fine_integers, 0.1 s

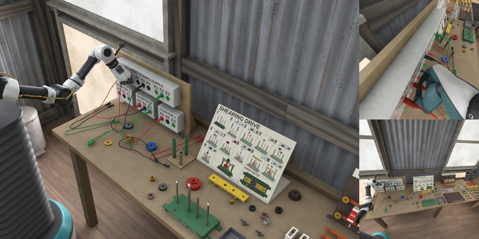R 636 -386 224, 46 21 -86, -14 -94 -30, 0, tips 17 37 105, 18 57 108, 7 45 63, -10 43 56, -22 42 51. Base. Camera -723 -1573 1271, 68 43 -59, 53 -85 0
63579,-38581,22415,-27840,2961,-6467,0,1716,3652,10529,1835,5728,10816,658,4486,6288,-997,4315,5599,-2187,4162,5094,0,0,0

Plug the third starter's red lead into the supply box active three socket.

64482,-38418,22493,-27826,2854,-6514,0,2199,5966,8992,2451,3300,8914,656,4480,6338,-1027,4278,5649,-2117,4164,5116,15,0,4
